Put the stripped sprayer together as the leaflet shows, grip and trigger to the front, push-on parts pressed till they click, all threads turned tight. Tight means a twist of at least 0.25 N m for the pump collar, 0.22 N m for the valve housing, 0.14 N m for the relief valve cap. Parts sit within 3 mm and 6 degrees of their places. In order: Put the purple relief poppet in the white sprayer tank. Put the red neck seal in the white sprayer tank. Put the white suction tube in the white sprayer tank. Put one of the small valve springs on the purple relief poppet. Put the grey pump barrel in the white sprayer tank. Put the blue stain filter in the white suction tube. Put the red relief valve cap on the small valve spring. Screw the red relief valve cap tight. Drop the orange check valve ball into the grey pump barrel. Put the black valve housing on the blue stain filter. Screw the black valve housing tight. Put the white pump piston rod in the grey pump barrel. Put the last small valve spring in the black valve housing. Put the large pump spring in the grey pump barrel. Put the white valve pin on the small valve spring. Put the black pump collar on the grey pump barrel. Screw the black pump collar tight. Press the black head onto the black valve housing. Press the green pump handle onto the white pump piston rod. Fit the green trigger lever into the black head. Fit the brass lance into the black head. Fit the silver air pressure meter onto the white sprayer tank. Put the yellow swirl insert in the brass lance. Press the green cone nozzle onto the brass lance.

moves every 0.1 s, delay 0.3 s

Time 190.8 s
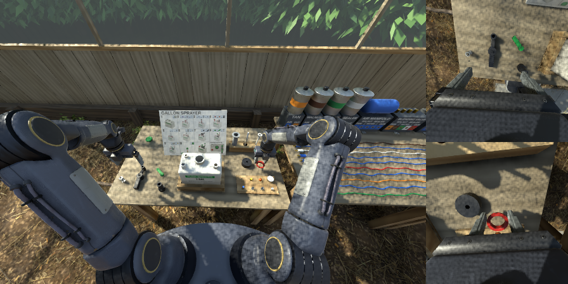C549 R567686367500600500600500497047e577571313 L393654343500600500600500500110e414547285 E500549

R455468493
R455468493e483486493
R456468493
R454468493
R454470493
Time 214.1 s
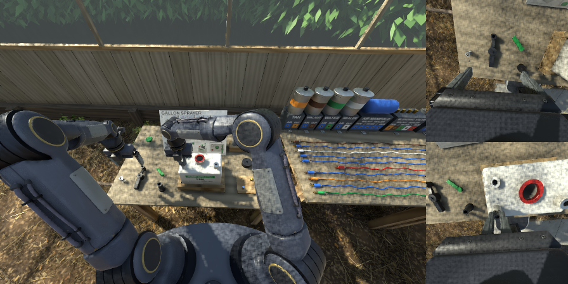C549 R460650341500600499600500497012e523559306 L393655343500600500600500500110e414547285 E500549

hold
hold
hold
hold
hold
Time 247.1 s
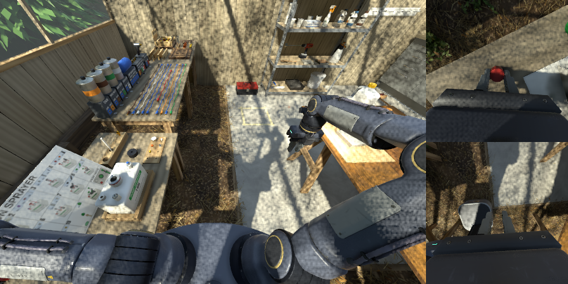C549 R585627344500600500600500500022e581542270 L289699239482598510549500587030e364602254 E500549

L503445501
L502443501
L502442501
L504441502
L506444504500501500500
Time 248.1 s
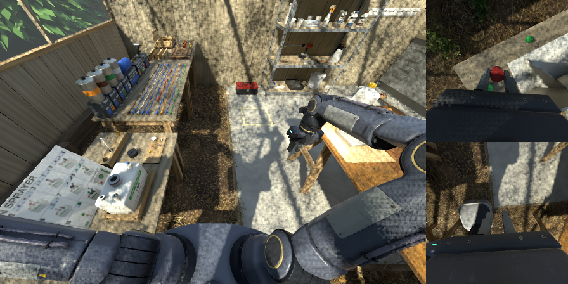C549 R585627344500600500600500500022e581542271 L292650242482598510550500587030e375572257 E500549

L530468528500502500500
L536481534500502500500
L539493537500503500500
L540498538500503499500
L540499539501503499500
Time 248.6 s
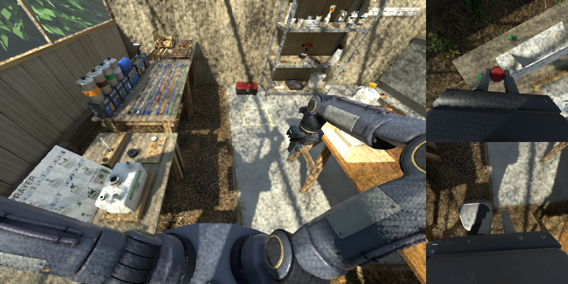C549 R585627344500600500600500500022e581542270 L303627254482598511553500585030e390555262 E500549

L541498540501503499500
L541498540500503500500
L541498540500503500500
L540499539500503500500
L540499538500503499500
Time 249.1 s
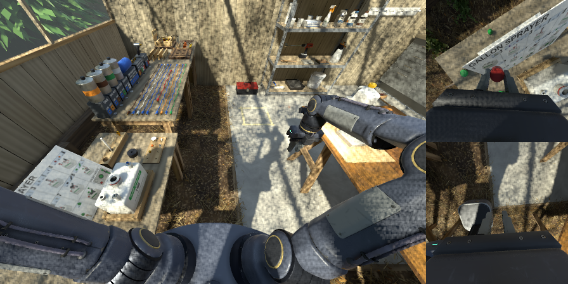C549 R585627344500600500600500500022e581542270 L324625274483598512557500582030e407542260 E500549

L540498539500503499500
L541498540500503499500
L541498540501503500500
L541499539501503500500
L541498539500503500500
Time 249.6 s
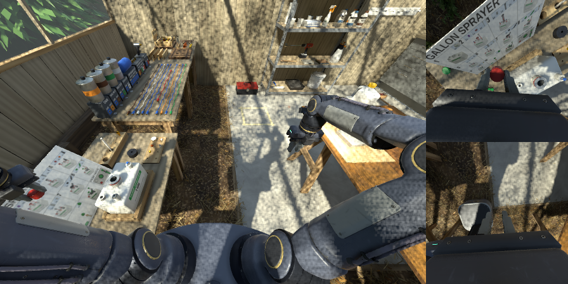C549 R585627344500600500600500500022e581542270 L345625296484598512561500579030e416537251 E500549

L540498538500503499500
L541499540500503499500
L541499540500503500500
L538499537501503500500
L523499522
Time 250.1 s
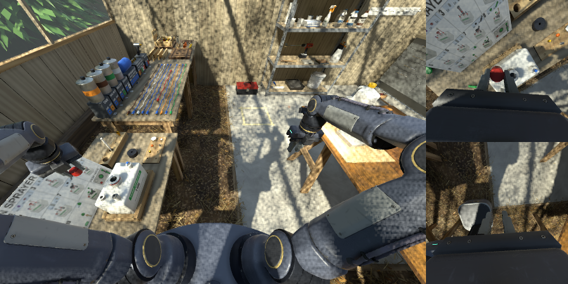C549 R585627344500600500600500500022e581542270 L367624317484598513566500576030e417537250 E500549

L509499508
hold
hold
hold
hold
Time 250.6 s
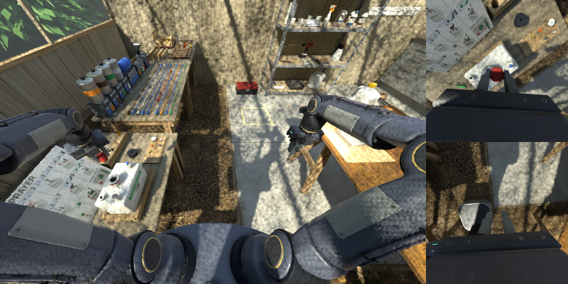C549 R585627344499600500600501500022e581542270 L381624332485598514568500573030e416537256 E500549

L499500498
hold
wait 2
B501499501
B502498506
B505496513
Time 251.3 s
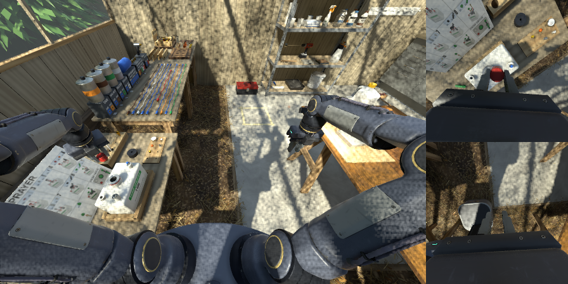C549 R585627344499600500600501500022e581542270 L381624332485598514568500573030e416537256 E500549

B507493520
B510490527
B512487534
L500499499 B515486540
B518484546
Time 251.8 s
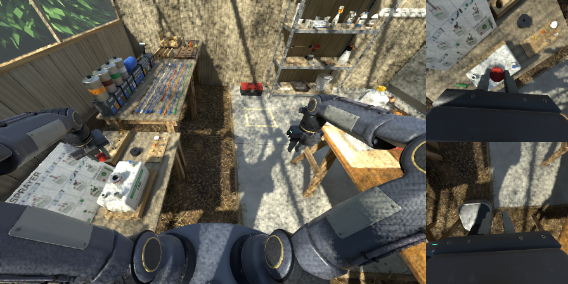C549 R585627344500600500600500500022e581542269 L381624332485598514568500573030e416537256 E500549

B520482551
B522480558
B524478562
B526476567
B527475571
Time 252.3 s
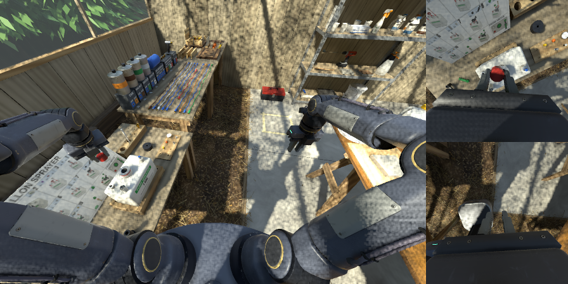C549 R585627344500600500600500500022e581542267 L381624332485598514568500573030e416538256 E500549

B528475575
B532474581
B534472582
L508496495500500501500 B533471582
B533470586
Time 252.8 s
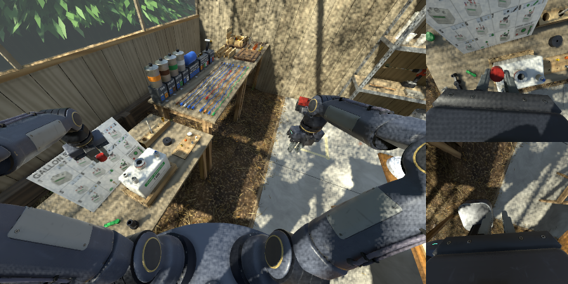C549 R587627342500600500600500500022e584542262 L382626330486598514568500573030e419538253 E500549

B532471585
B533472585
B533471587
B534471588
B533471585
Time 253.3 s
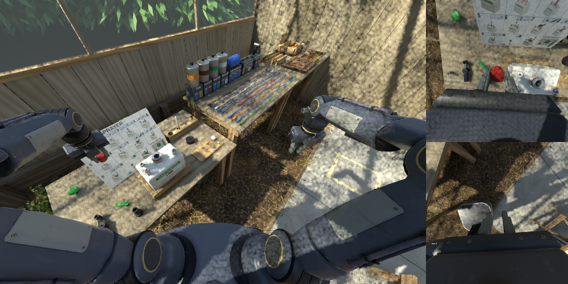C549 R587627342500600500600500500022e582541263 L383624330485598514568500573030e417537253 E500549

B532472582
B531473580
B530474577
B530475574
B528476570
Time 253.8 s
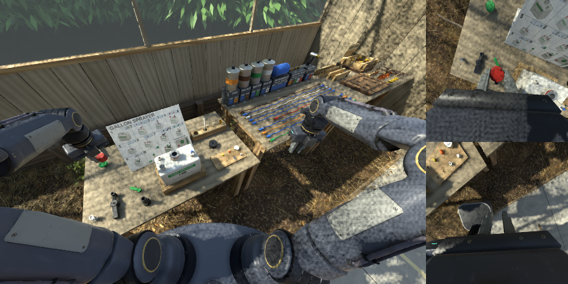C549 R587627342500600500600500500022e583541262 L383625330485598514568500573030e418537252 E500549

B526477567
B522479560
B521480557
B518482550
B516484544
